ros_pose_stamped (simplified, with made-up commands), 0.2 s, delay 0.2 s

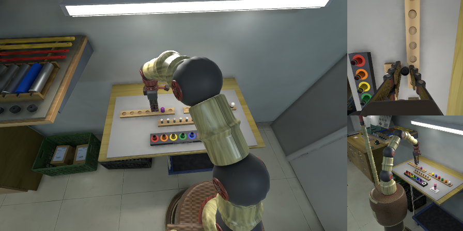R 597 329 119, 0 1 -100, 99 12 0, 22. Camera 48 198 860, 55 1 -83, 3 -100 0
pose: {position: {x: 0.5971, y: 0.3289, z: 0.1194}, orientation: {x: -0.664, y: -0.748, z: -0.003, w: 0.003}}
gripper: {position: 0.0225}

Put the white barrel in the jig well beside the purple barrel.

pose: {position: {x: 0.5604, y: 0.2322, z: 0.1210}, orientation: {x: -0.664, y: -0.748, z: 0.002, w: 0.003}}
gripper: {position: 0.0000}
